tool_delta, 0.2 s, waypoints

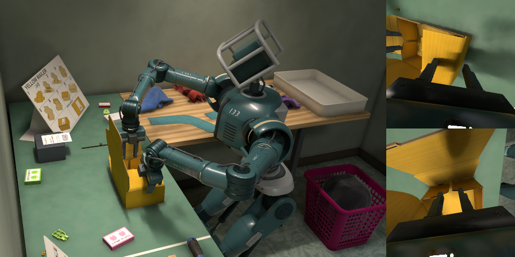R -176 905 1402, -1 100 -1, 93 2 38, 35. L -88 888 1206, -17 90 40, 35 43 -83, 60. Base. Camera 991, 4 48 88, 100 -9 0

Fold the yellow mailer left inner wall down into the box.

R501501508499500500501 L500492520490499500501 B500500500
